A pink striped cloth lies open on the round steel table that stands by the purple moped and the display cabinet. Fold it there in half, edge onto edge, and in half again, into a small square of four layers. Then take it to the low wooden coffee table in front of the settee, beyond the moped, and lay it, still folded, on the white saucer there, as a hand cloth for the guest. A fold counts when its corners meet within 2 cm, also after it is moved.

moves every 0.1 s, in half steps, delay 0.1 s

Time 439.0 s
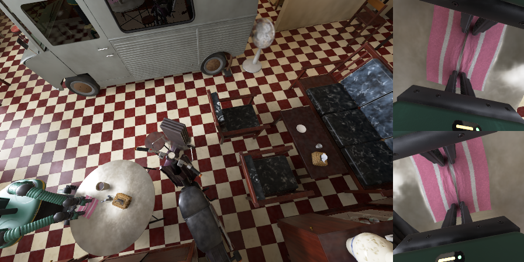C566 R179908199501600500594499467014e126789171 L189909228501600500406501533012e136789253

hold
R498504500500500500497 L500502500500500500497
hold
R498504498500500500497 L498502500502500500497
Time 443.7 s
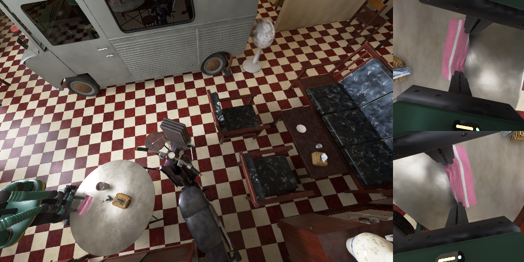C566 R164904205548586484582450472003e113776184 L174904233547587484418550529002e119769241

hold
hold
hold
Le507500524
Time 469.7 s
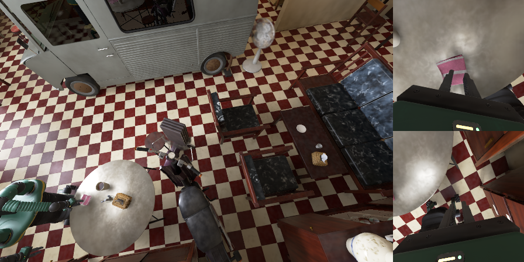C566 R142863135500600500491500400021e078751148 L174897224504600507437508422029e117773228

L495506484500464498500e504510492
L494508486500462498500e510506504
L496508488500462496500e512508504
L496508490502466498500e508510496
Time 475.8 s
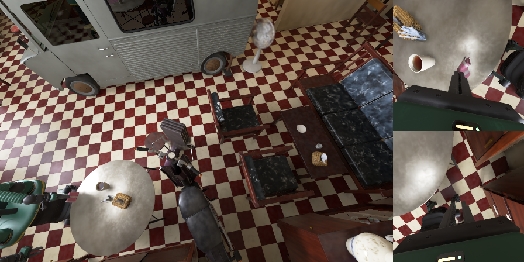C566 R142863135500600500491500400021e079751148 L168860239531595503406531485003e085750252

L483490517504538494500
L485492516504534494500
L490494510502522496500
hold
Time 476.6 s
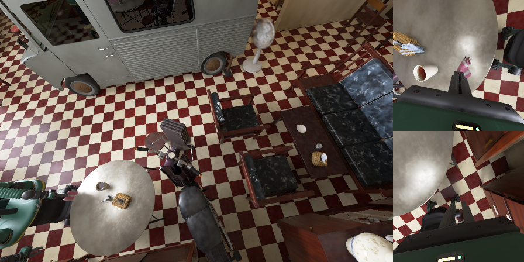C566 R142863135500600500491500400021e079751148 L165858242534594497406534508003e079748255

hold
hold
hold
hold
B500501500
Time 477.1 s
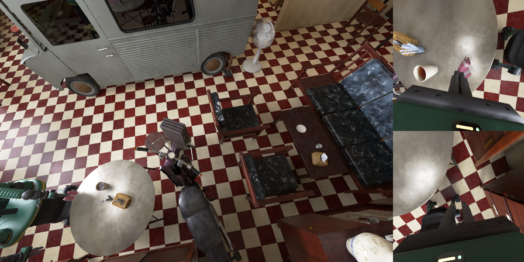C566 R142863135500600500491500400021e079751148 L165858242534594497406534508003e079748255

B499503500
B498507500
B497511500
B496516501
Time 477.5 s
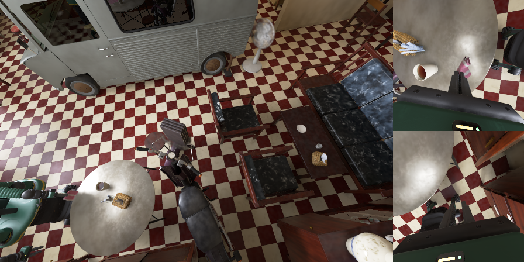C566 R142863136500600500491500400021e078751149 L165858243534594497406534508003e079748256

B495521501
B494526501
B492530501
B491534501
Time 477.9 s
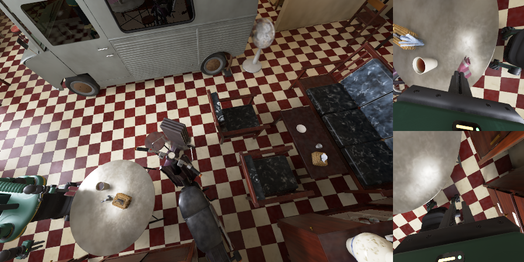C566 R141863147500600500491500400021e077751158 L163858254534594497406534508003e078748265

B490538501
B489541502
B488545502
B487549502
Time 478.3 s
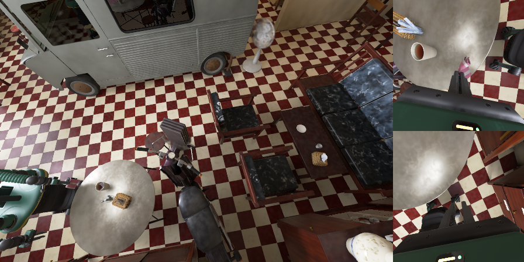C566 R138863165500600500491500400021e074751175 L160858273534594498406534507003e074748282

B487553502
B486556503
B485558503
B484560502
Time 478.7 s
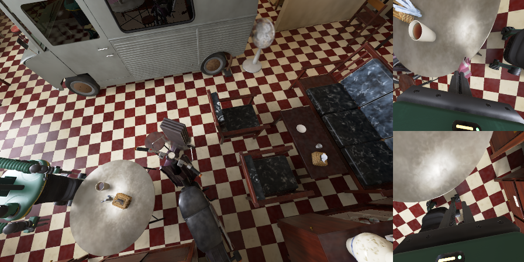C566 R134863194500600500492500400021e069751206 L155859301534594498406534506003e069748313

B483563502
B483565503
B483567503
B482569503
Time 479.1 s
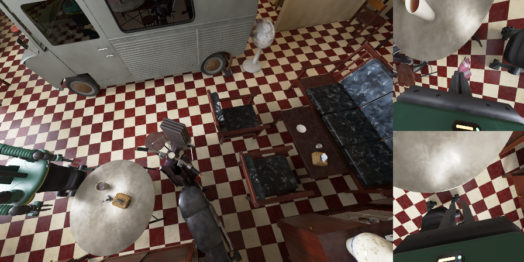C566 R129863220500600500493500400021e066751228 L149858327534594498406534506003e064748335

B482570503
B482570503
B482570503
B481571503
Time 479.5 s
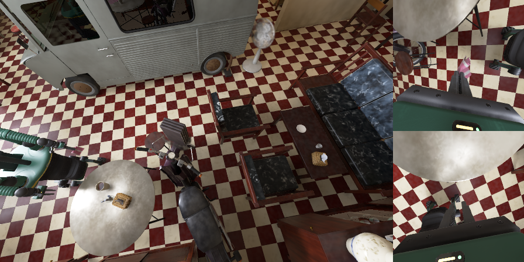C566 R124863253500600500494500400021e060751259 L143858360534594498406534505003e058748366

B481571503
B482570502
B482569502
B482568503
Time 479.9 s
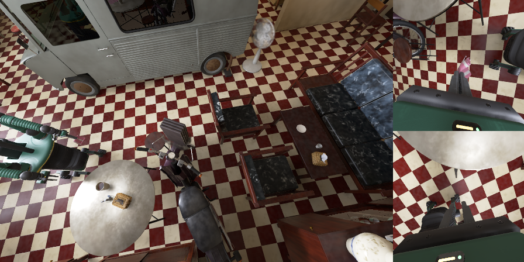C566 R118862285500600500495500400021e054751292 L136858393534594498406534504003e051748399

B483567503
B483565503
B483563503
B484561503
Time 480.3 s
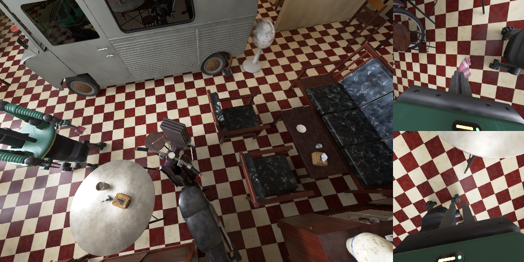C566 R112863316500600500496500400021e048751322 L129859424534594499406534503003e044748429

B485559502
B486556502
B487552502
B487549502
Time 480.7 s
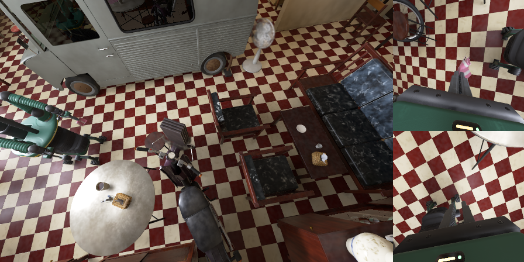C566 R107862343500600500496500400021e043751349 L123859451534594499406534503003e038748456

B488546502
B489542502
B490538502
B491534501
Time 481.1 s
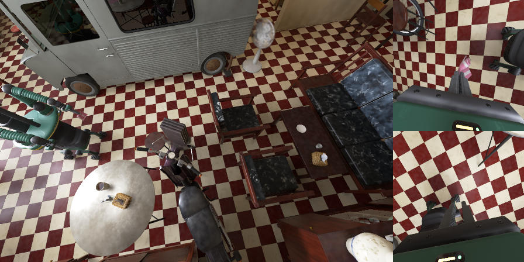C566 R102862364500600500497500400021e038751370 L118859472534594499406534502003e032748477

B492529501
B494525501
B495521501
B496517501
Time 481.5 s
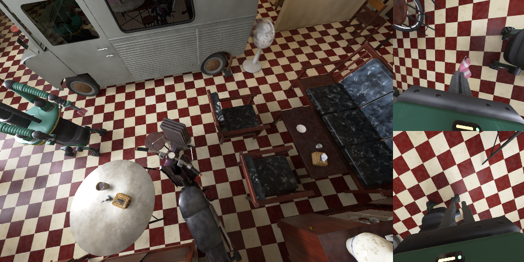C566 R100862377500600500497500400021e035751384 L115858485534594499406534502003e029748490

B497512500
B498507500
hold
B502501500
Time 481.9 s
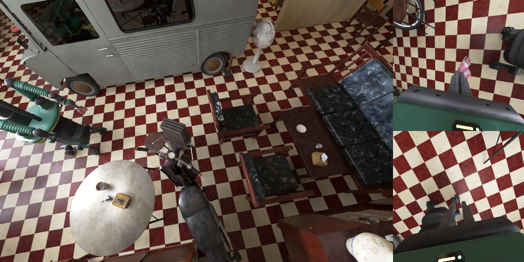C566 R099862381500600500497500400021e034751390 L114859490534594499406534502003e028748496

B505501500
B508503501
L500498502 B511505501
B514507501
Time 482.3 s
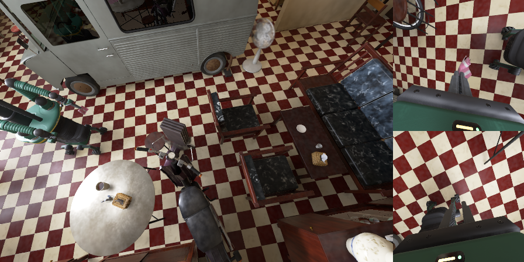C566 R101863382500600500497500400021e036751390 L117858490534594500406534502003e030748497

B517508501
B520509501
B523510502
B526511502
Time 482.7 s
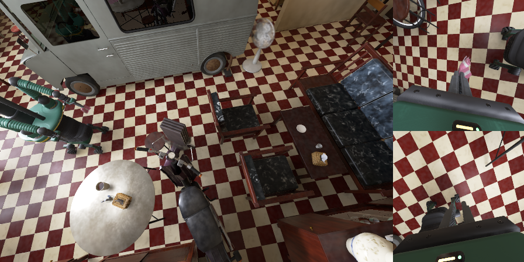C566 R110863386500600500498500400021e044751394 L124858494534594500406534501003e037748500

B528513502
B531514502
B534516502
B537517503
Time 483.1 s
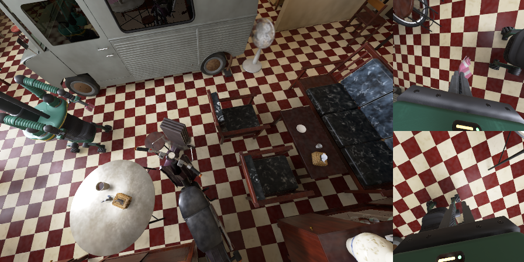C566 R125863393500600500499500400021e061751401 L139858502534594500406534501003e053748508

B539518503
B542518503
B544520503
B547521503
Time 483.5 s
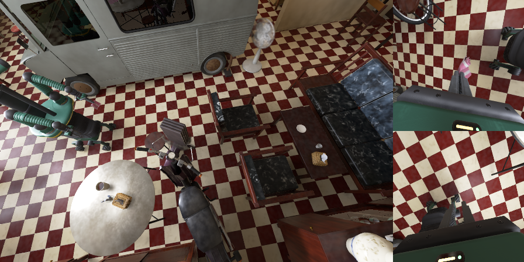C566 R144863402500600500500500400021e080751410 L157858511534594500406534500003e071748516

B549522503
B551523504
B553524504
B555525504
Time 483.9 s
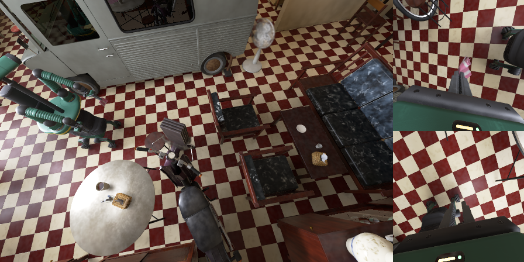C566 R165863412500600500501500400021e097751418 L177858521534594501406534499003e087748524

B556526504
B558526504
B560527504
B561528504
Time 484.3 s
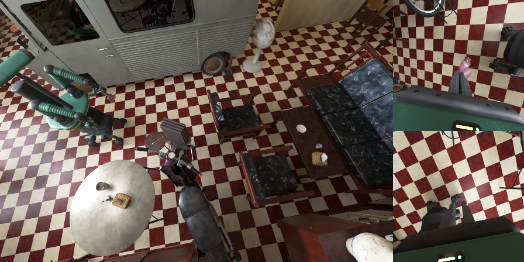C566 R191863426500600500502500400021e122751430 L201858535534594501406534498003e112748536

B562528504
B564529504
B565530505
B565530505
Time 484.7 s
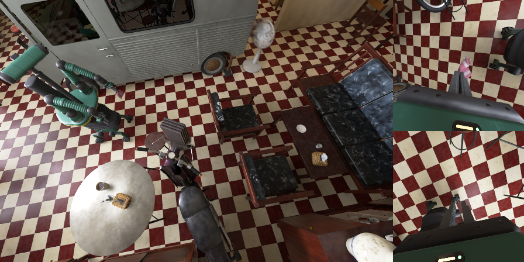C566 R219863441500600500503500400021e151751444 L229858550534594501406534496003e138748550

B566530505
B567530505
B568530504
B568531504
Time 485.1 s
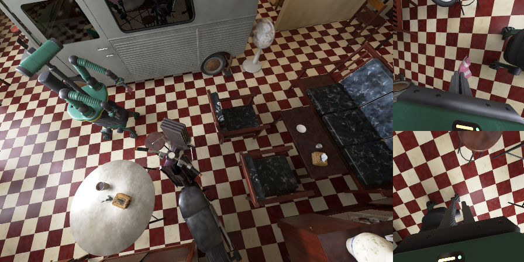C566 R249863457500600500505500400021e181751459 L257858566534594502406534495003e167748565

B568531505
B568531505
B568531505
B568531505
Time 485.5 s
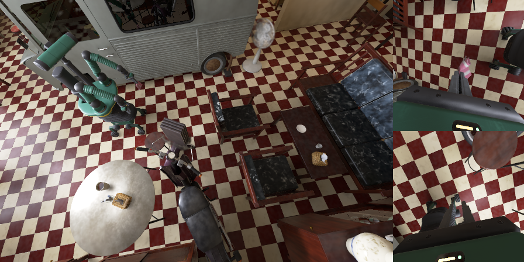C566 R284863476500600500506500400021e219751479 L289858586534594502406534493003e203748585

B568531505
B567531505
B566530504
B566529504
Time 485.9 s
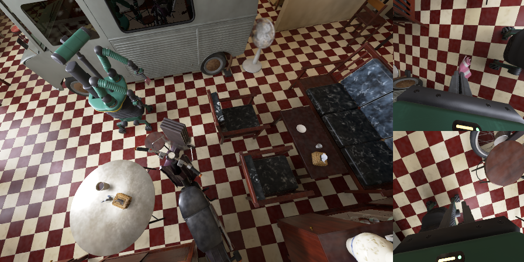C566 R310863492500600500508500400021e241751492 L314858601534594503406534492003e224748597

B565529505
B564529505
B563529504
B561528504
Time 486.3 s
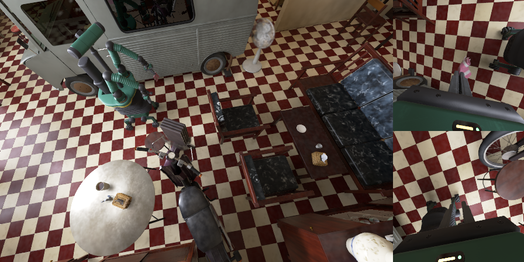C566 R338863508500600500509500400021e270751508 L341858618534594503406534491003e251748613

B560527504
B558527504
B557526504
B555525504
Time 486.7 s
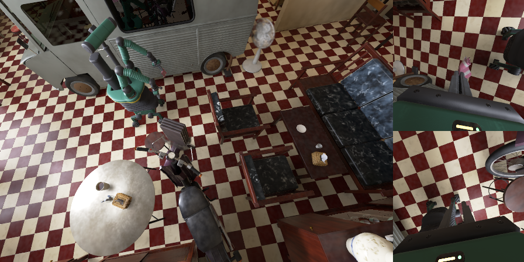C566 R367863527500600500510500401021e302751527 L369858636534594504407534490003e282748632

B553524504
B551523504
B549522503
B547521503
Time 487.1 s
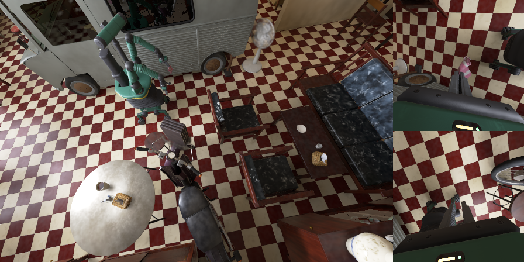C566 R387863539500600500511500401021e319751537 L387858649534594504407534489003e298748642

B545520503
B543519503
B540518503
B537517503
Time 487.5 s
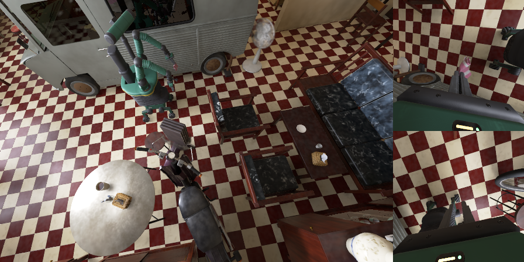C566 R406863551500600500512500401021e339751549 L405858661534594504407534488003e316748654

B534516503
B532515502
B530513502
B527512502
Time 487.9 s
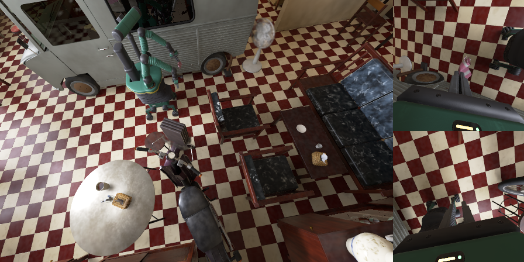C566 R420863561500600500513500401021e354751558 L419858671534594505407534487003e331748663

B523511502
B520509501
B518508501
B515507501
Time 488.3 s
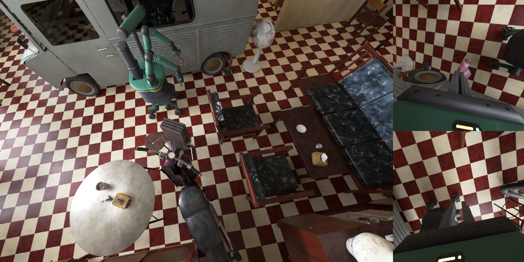C566 R430862568500600500514500401021e364751565 L428858677534594505407534487003e340748669

B511505501
B508503501
B506502500
hold
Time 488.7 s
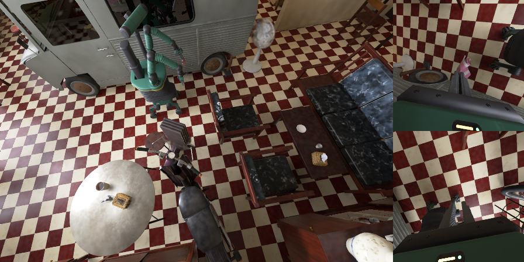C566 R434863571500600500514500401021e369751568 L432858680534594505407534486003e345748673

hold
hold
hold
hold
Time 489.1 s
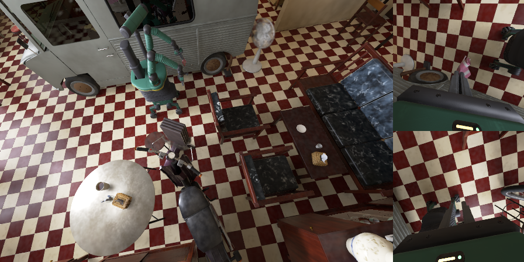C566 R435863571500600500514500401021e370751568 L432858680534594505407534486003e346748673

hold
hold
hold
hold
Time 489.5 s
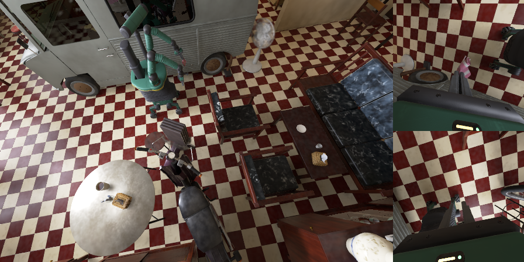C566 R435863571500600500514500401021e370751568 L432858680534594505407534486003e346748673

hold
hold
hold
hold
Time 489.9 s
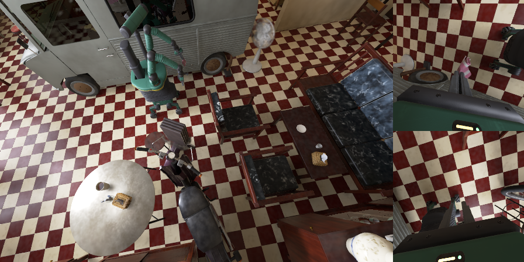C566 R435863571500600500514500401021e370751568 L432858680534594505407534486003e346748673

hold
B502500500
B505500500
B509501499
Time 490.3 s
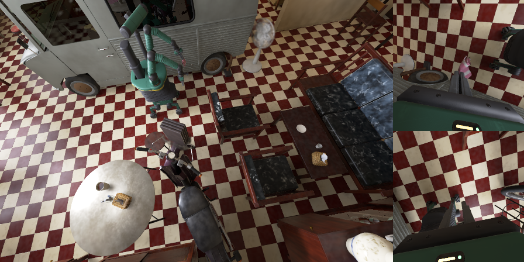C566 R435862571500600500514500401021e371751569 L433858680534594505407534486003e347748673

B512501499
B516501499
B519501499
B522502499
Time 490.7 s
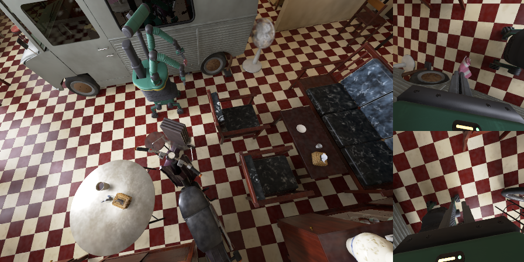C566 R442863572500600500513500401021e377751570 L440858681534594505407534487003e354748674

B525502499
B528502499
B531502499
B535503498
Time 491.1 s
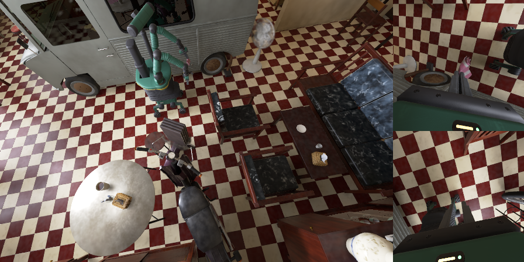C566 R452863574500600500513500401021e385751572 L450858683534594505407534487003e362748676

B538503498
B540503498
B543503498
B546503498
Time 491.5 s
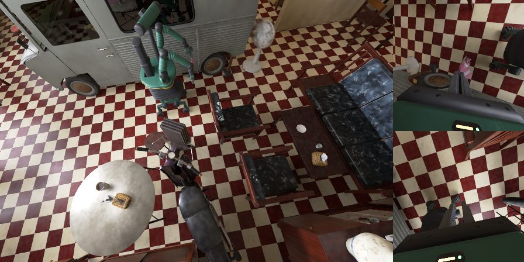C566 R469863577500600500512500401021e401751575 L468858686534594505407534487003e379748680

B549503497
B551503497
B554504497
B556504497
